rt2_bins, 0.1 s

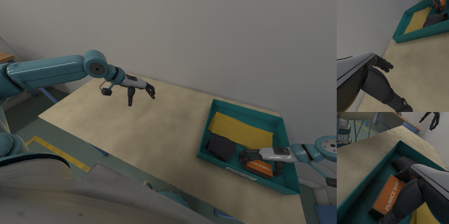R 410 -267 827, -21 1 -98, 5 100 0, 96, tips 15 -20 118, 21 113 121, 5 114 120. L 439 297 974, 2 -2 -100, -76 64 -2, 96, tips 15 10 124, 21 -103 125, 4 -104 126. Base. Head 24 51. Camera 143 31 1345, 58 26 -77, 40 -92 0

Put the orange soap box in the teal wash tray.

0 128 128 133 128 128 128 0 128 128 128 128 128 128 128 128 128 128 128 128 128 128 128 0 128 128 128 128 128 128 128 128 128 128 128 128 128 128
